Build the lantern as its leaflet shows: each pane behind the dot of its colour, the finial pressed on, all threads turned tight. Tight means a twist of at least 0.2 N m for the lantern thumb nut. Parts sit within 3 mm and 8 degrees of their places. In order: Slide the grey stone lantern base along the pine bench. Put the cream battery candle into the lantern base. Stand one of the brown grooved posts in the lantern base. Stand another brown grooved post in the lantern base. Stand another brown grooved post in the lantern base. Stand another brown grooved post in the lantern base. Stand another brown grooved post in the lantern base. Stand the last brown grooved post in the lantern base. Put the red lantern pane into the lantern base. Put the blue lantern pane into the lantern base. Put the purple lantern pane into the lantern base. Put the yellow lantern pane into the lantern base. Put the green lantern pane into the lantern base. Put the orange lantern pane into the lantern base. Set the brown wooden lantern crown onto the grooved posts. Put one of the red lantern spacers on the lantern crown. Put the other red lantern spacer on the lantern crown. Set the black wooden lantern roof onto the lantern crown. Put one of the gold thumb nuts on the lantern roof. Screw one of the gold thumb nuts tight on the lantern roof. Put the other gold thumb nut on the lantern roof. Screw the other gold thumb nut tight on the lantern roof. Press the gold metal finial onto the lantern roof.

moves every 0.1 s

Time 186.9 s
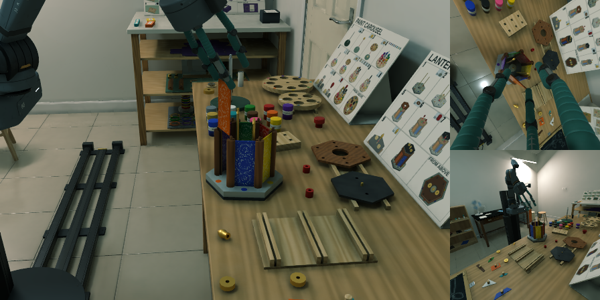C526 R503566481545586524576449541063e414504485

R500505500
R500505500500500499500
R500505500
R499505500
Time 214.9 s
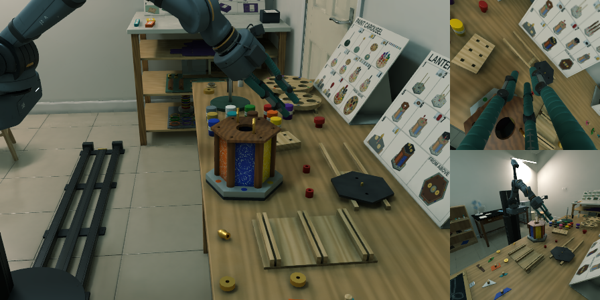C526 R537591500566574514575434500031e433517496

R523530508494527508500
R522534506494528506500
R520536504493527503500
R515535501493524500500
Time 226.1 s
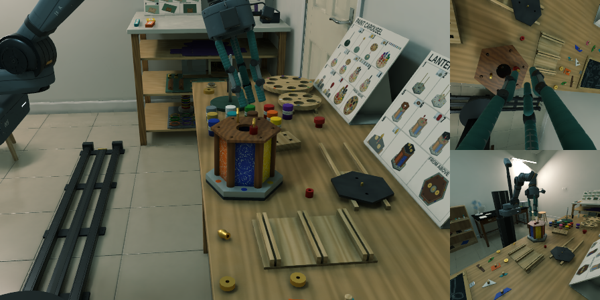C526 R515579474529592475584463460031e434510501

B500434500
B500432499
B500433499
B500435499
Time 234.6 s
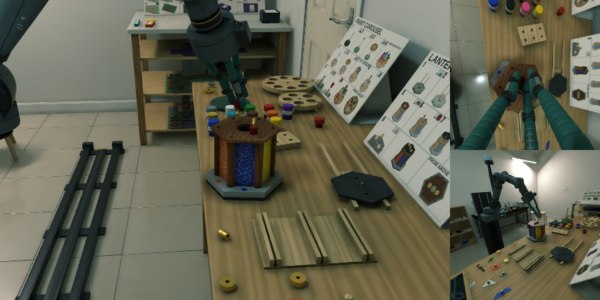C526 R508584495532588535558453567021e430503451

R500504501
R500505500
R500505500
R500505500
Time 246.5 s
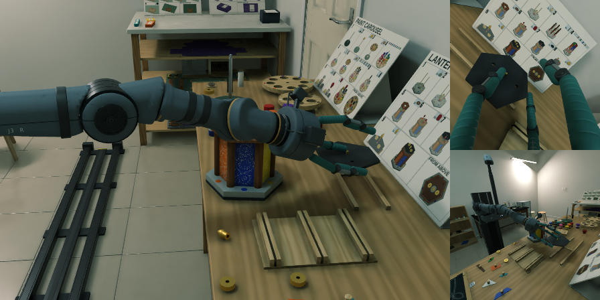C526 R569602470588535532538408496085e452567425

R464462508500495500500
R462463507500494500500
R460466507500493500500
R458469508501491500500
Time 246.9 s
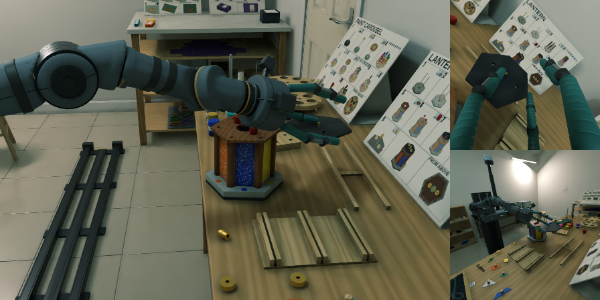C526 R552587473585534540538407499085e438551420

R455472509501489500500e472453487
R453476509501488501500e472457486
R453482509502488501500
R455487509502488501500
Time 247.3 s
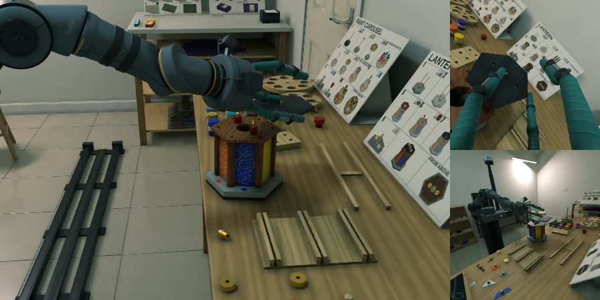C526 R532577476578533553537407503085e425533415

R461494509501488501500
R467499508500489501500
R475506507499491501500
R482510505498493501500
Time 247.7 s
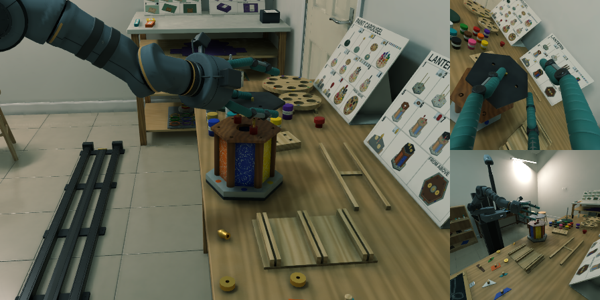C526 R519577479570534563537407509085e419527412

R490511503498495501500
R496510501
R499507500
hold
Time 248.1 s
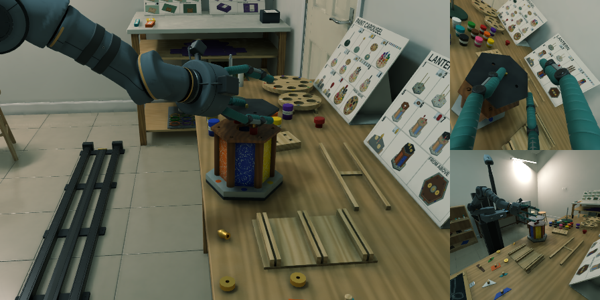C526 R517580479567535565537408511085e419527411

hold
hold
R500501500
hold
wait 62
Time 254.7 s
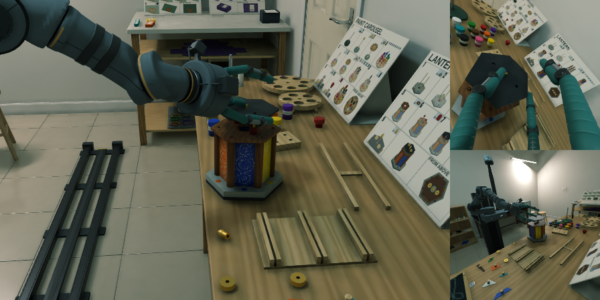C526 R517581479567535565537408511085e419527411

R500502499500499500500
R499504499
R500505500
R500505500
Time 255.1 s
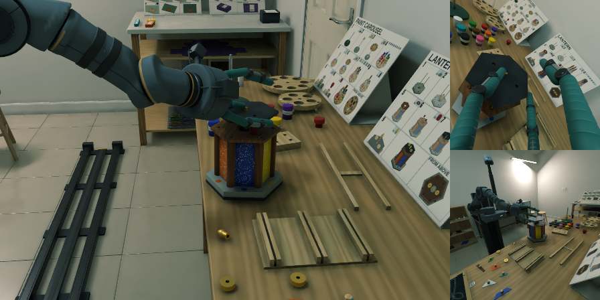C526 R517582479567535566537408511085e420528411

R500505500
R500505500501500500500
R500505500
R500505500
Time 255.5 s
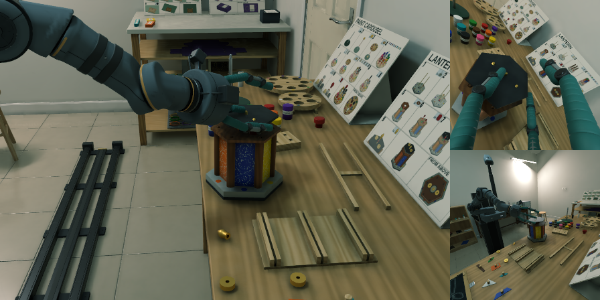C526 R517584479567535566537408511085e420530411

R500505500
R500505500
R500500500
hold
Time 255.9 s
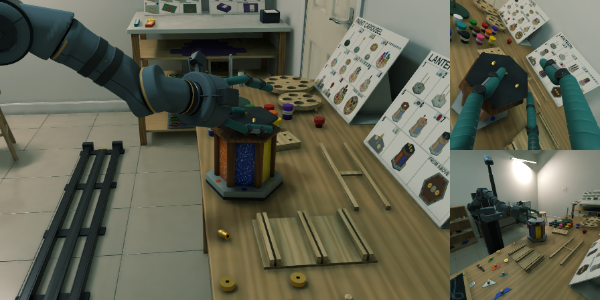C526 R517585479567535566537408511085e420531411

hold
hold
hold
hold
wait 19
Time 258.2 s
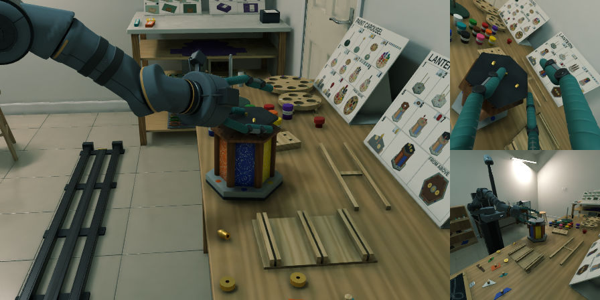C526 R517585479567535566537408511085e420531411

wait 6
R499499500
hold
R499501500
R500504500
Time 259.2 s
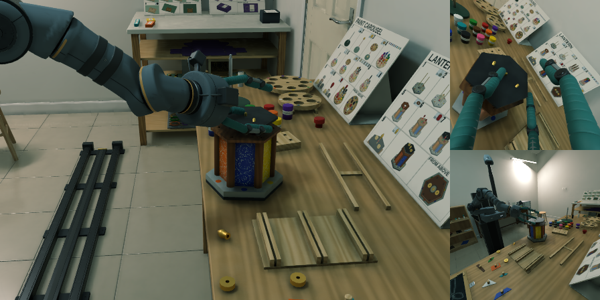C526 R517585479567535566537408511085e420531411

R500505500
R500505500
R500503500
hold
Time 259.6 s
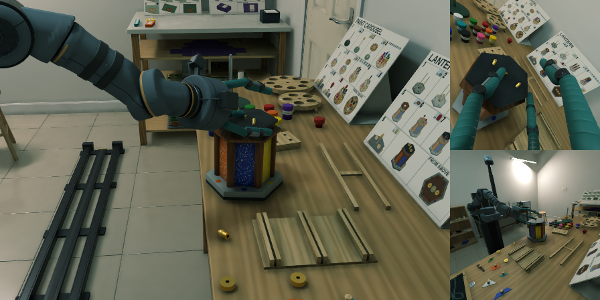C526 R517587479567534566537408511085e420532411

hold
R500502500500500501510
R500502500500500501508
hold
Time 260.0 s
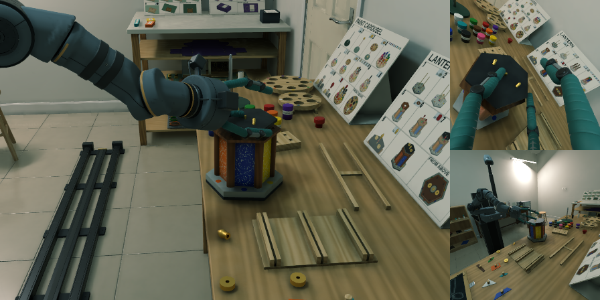C526 R517587479567535566538408510092e420532411

hold
R500499499
R498493498
R496486496500500499500
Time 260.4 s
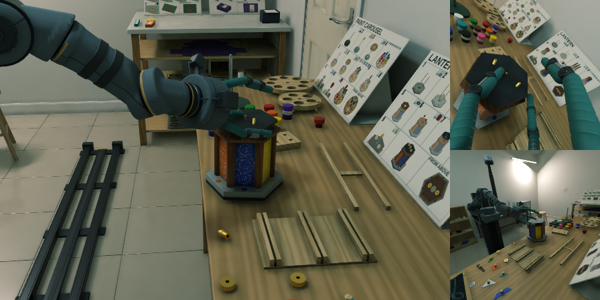C526 R517586479566535566538408510093e420531411

R496485496
R497489497
R499495499
hold
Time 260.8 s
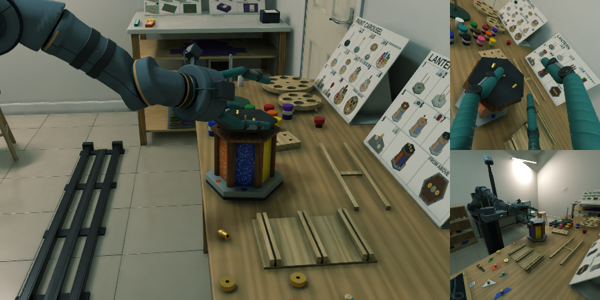C526 R515582477567534566537408510093e418528410

hold
R501498492495499501460
R502497482490498502460
R503498470483495503460
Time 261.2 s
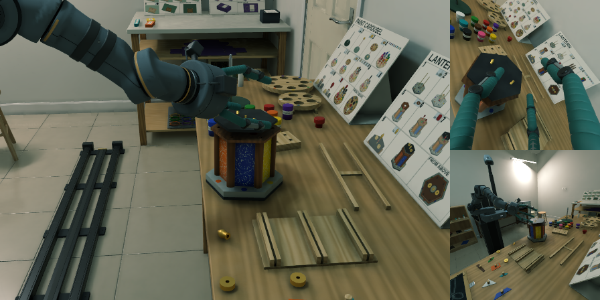C526 R516581474565540564538409518089e419523408

R504501460477492504460
R506504455474490504460
R507509454473488503460
R507515453473485502500
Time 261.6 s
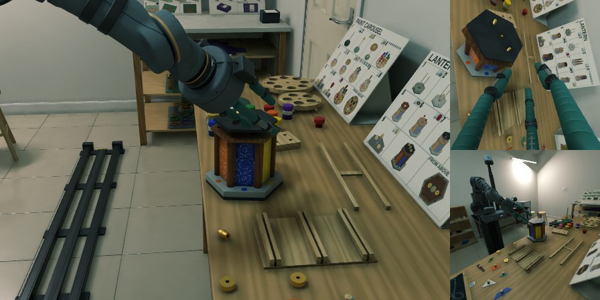C526 R518582455555564554536424554056e426510405

R507520450472483502500
R509524448472481502500
R509527449472479503500
R509530450474478504500
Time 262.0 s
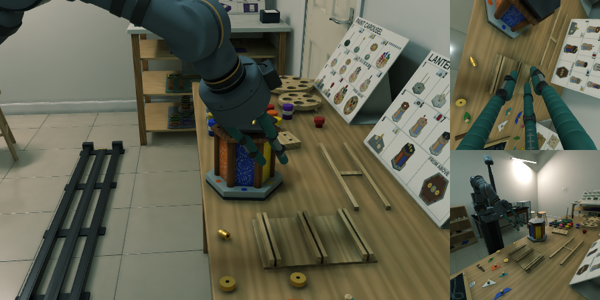C526 R522592434540584537516454587034e436513404

R510532452475477504500
R510534454477475505500
R510536457478474506500
R509535461480475506500
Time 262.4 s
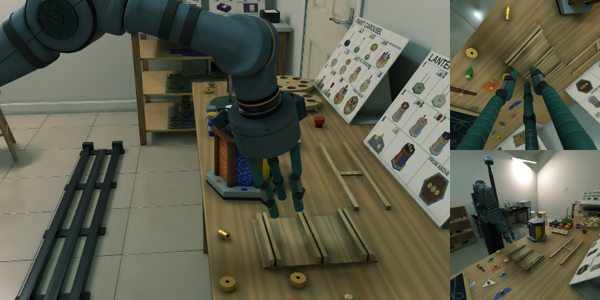C526 R526606413523596517483486598034e451527403

R509533467483476505500
R508529474486478504500
R506526482489481503500
R505520491493488501500
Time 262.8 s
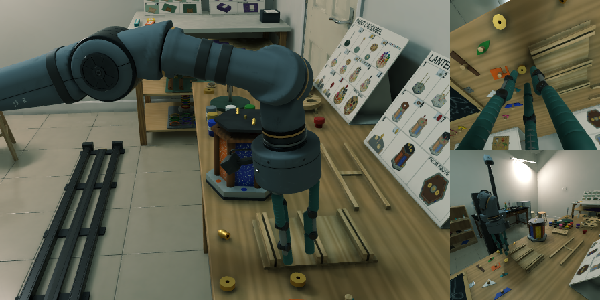C526 R530619402514599503452504588034e461544406

R503514496496495500500
R502507498
hold
hold
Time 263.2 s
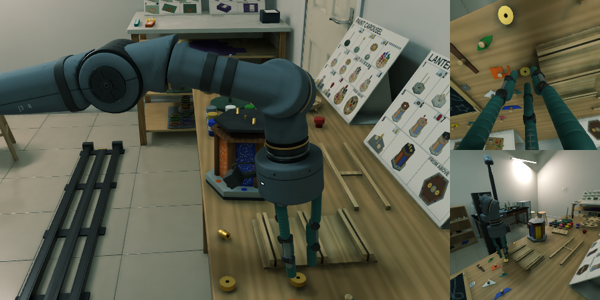C526 R531623400514599500449507585034e462547406

R500500501
hold
R500504500
R501510500
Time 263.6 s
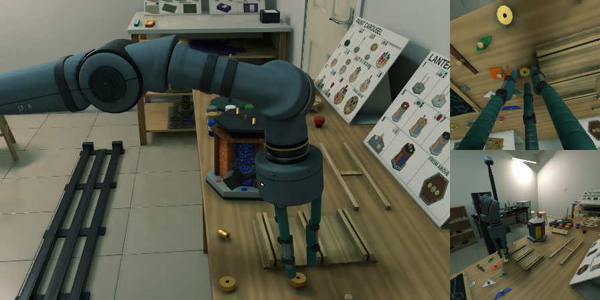C526 R531623401514599500449507585034e462547406

R502514500
R503514500
R502512500
R502508500
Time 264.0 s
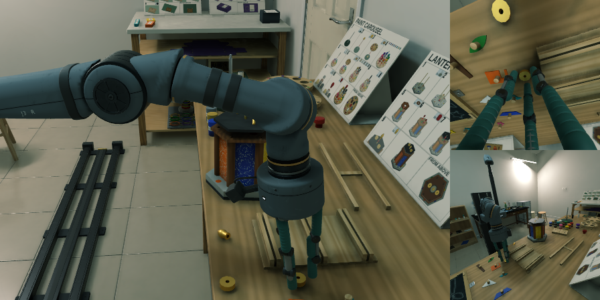C526 R532630401514599500449507586034e463551407

R501505500
R500502500
hold
hold
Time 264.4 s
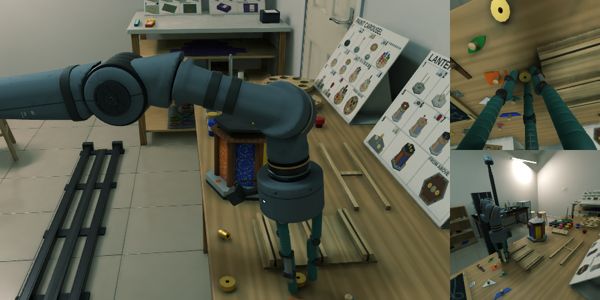C526 R532631401514599500449507586034e463552406

R500499500500499500487
hold
R500499500
hold
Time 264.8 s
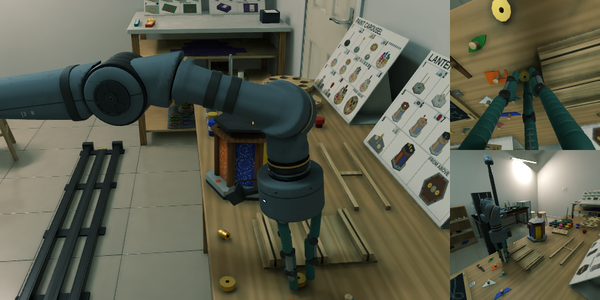C526 R532630400514599500448507585025e463552406

R500500501500500500491
R500499501
R500496500
R500494500500500500504
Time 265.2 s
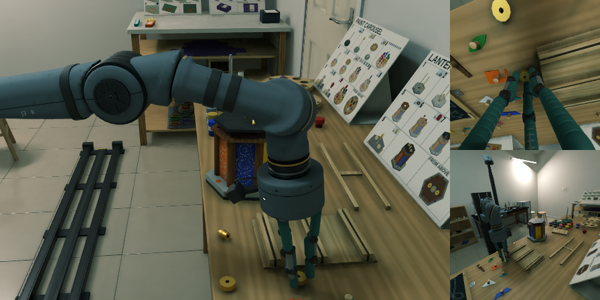C526 R532629401514599500448507585025e463551407

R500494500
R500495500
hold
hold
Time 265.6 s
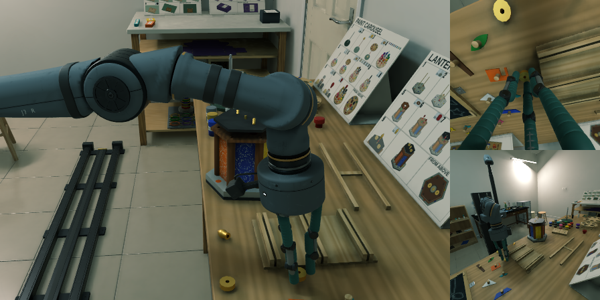C526 R532628401514599500448507585025e463550407

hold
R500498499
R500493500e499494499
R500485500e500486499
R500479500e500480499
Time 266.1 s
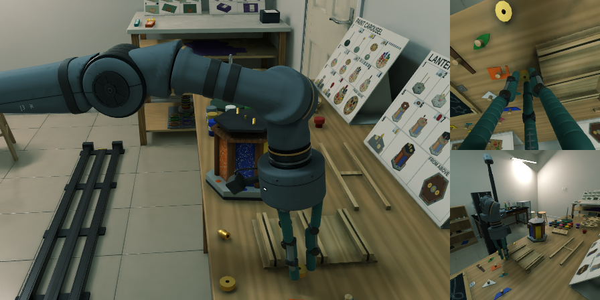C526 R532624401514599500448507585025e463547406

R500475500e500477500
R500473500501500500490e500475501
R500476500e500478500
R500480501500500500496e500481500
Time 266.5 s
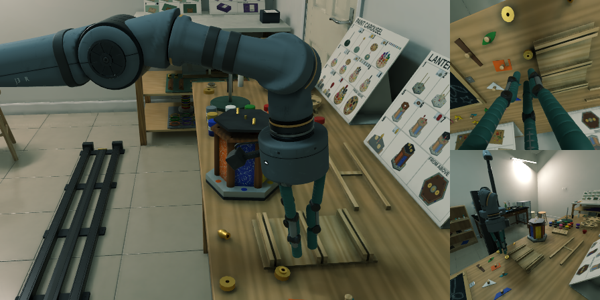C526 R532613401514599501448506585017e463537406

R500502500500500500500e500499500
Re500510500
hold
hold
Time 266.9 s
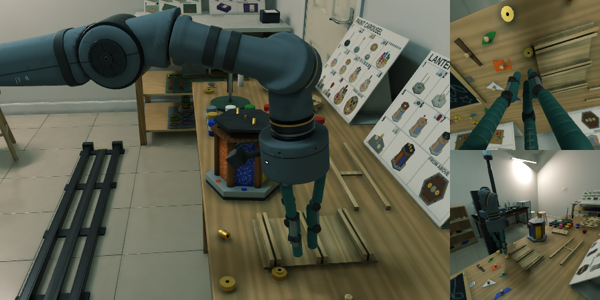C526 R532614401514599501448506585020e463538407

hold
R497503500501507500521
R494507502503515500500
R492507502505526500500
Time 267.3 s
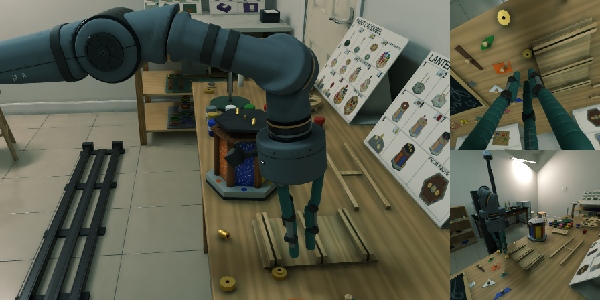C526 R531615401514599501457505590024e462535406

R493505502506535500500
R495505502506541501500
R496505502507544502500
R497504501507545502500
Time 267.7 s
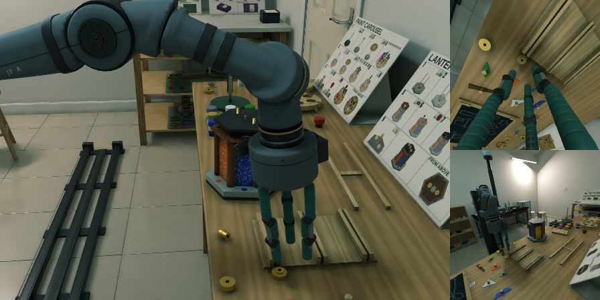C526 R528617402514599502515495599041e461531406

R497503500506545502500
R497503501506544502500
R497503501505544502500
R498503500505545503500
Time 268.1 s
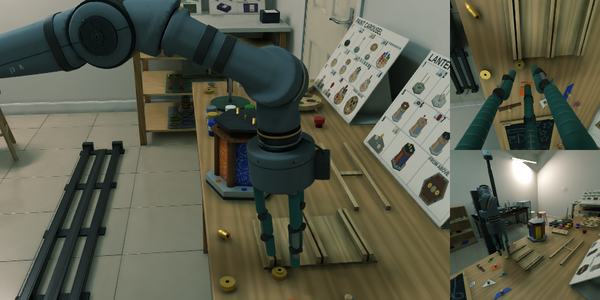C526 R527619402512599503574489567041e461531407

R498503500505545503500
R498503500505545502500
R498503500504544502500e500502500
R499502500504544502500
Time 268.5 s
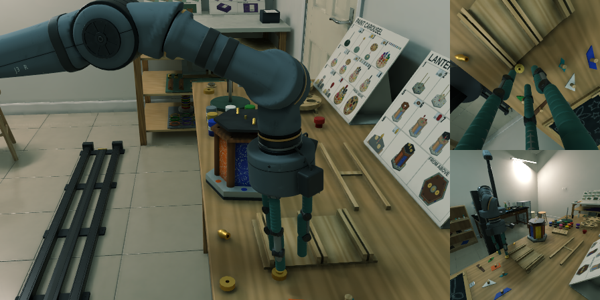C526 R526620402510599503599490505041e462532407

R499502499504545502500
R498503501504545503500
R498503501503545503500
R499502500502544502500
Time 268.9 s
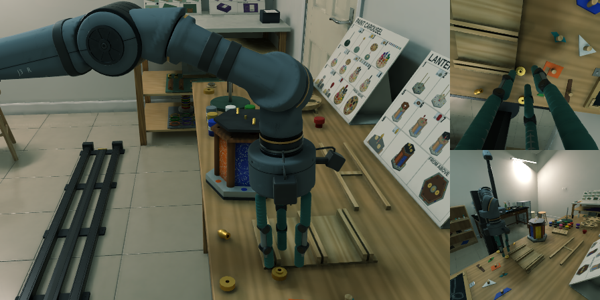C526 R525621402507600502580496440041e463534409

R499502500502543502500
R499502500502539502500
R499503500502534502500
R500503499501528502500
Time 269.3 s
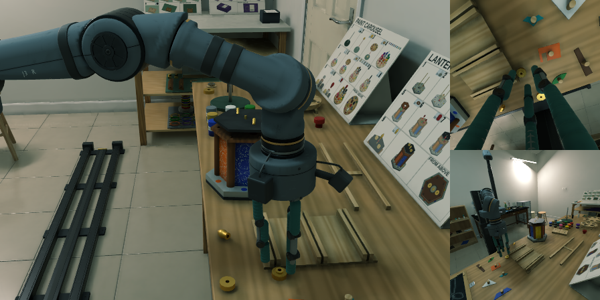C526 R525622402506600502533500406041e464537410

R500503500500521502500
R500506500500512501500
R499508500500504500500
R500505500
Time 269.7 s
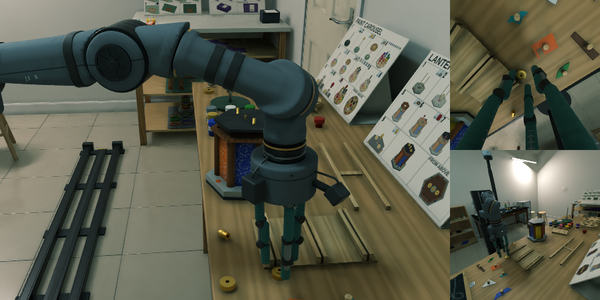C526 R525625402504600501513501401041e464540411

R500501501499500500500
hold
R500500500500500500500
R500502499
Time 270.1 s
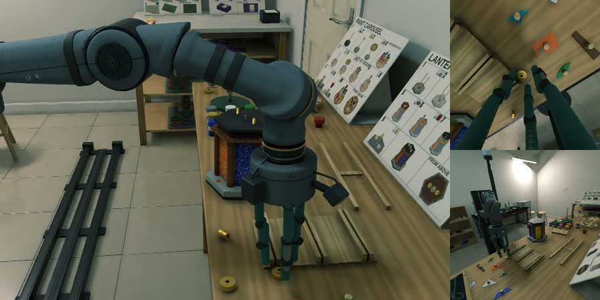C526 R525625402504600500512500401041e464540411

R501508499
R501515500
R501517501
R501514501
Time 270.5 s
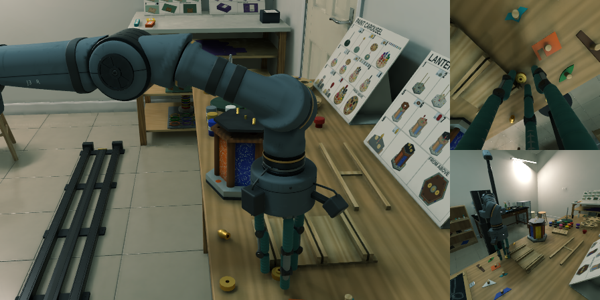C526 R525630402504600501512500401041e465545411

hold
R500502500
hold
hold
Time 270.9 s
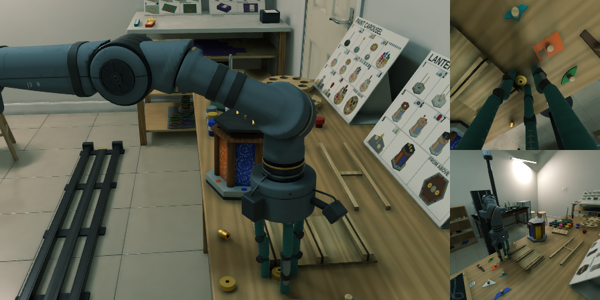C526 R525632402504600501513500401041e465546411

R500500500500500500486
hold
hold
R500499500
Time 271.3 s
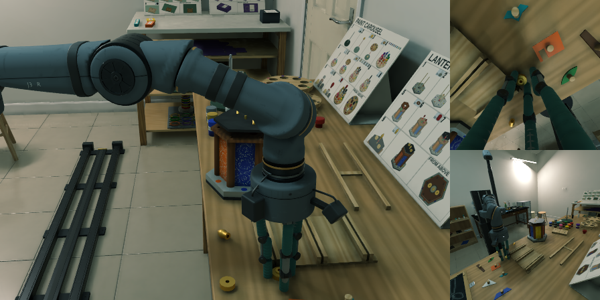C526 R525632402504600501513500401031e465546411

R500492500501499499500
R499484500501497498500
R497477501503490495500
R495475503506482491506
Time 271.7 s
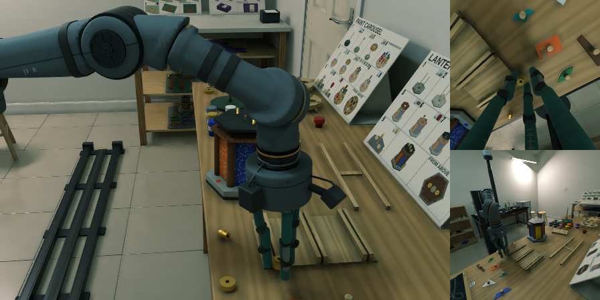C526 R524625403510599505524503403030e463536411

R492476503508476487500
R489478505508473484500
R488482507508472483500
R487486508507472483500
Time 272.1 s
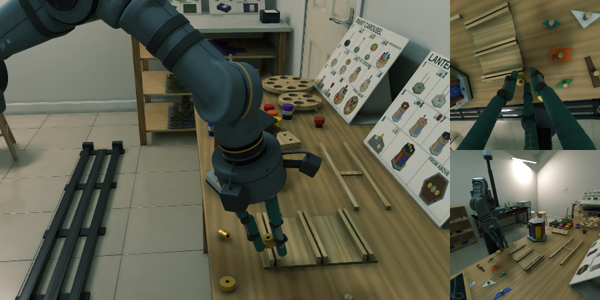C526 R520616405528593523561502421030e454516405

R487491509506473481500
R486494509505475480500e485491485
R486496510503476479500e488496486
R487498512502477479500e492502484
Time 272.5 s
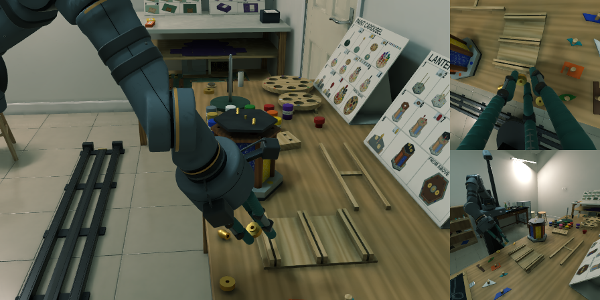C526 R514613409543580541583483447030e447511398

R488500510501478477500e494509482
R487502510501478474500
R487504511499480472500
R488505510497481471500
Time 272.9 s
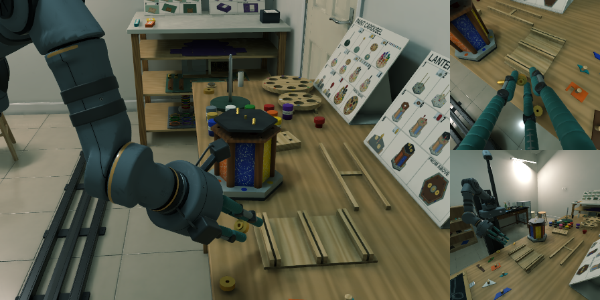C526 R509614413556561556582449473030e444516390

R489507509495483470500
R489509509495485469500
R490510509494487469500
R491511508492488468500
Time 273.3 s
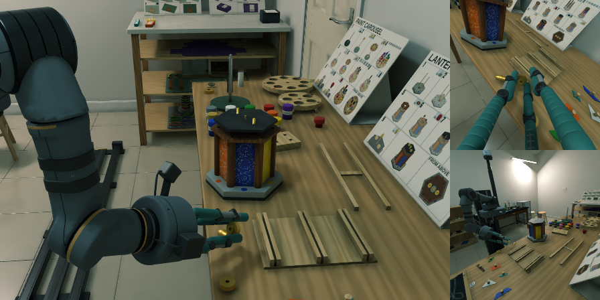C526 R504618417566537565553416493030e443532381

R493511506492491470500
R495511504493493473500
R497510502493495477500
R498508501494497481500
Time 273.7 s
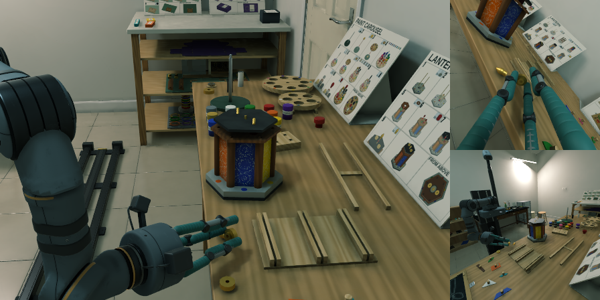C526 R502623418570517569517402506030e441551376

R499508501496499488500
R500508501498499495500
R500506500
R500503500499500500500
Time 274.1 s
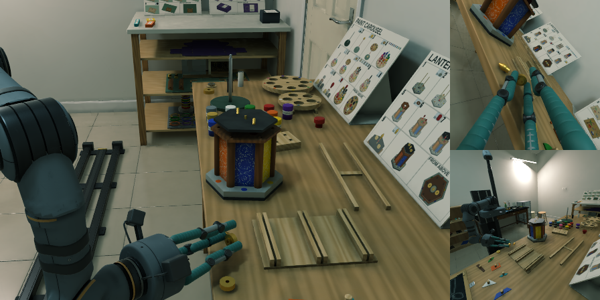C526 R502625419571513570509401509030e441558376

hold
hold
hold
R500501499
R500504499
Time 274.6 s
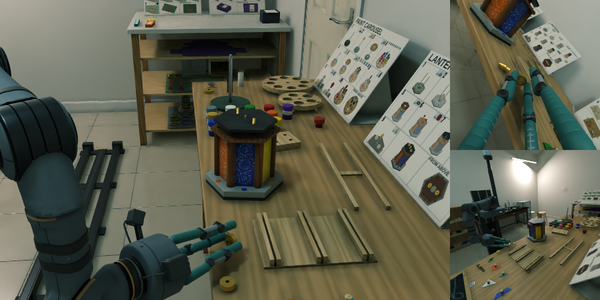C526 R502626419571513569509401510030e441558376

R500506500
R500506500
R500505500
R500504500
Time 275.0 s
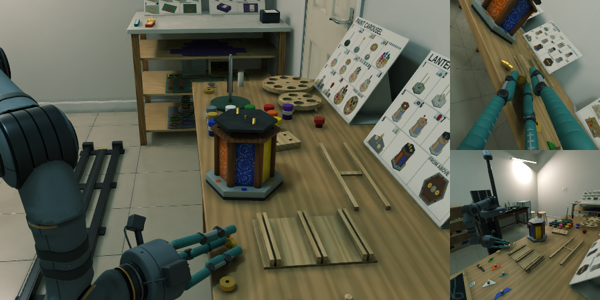C526 R502628418571513569509401509030e441561376

R500504500
R500503500
R500503500
R500500500
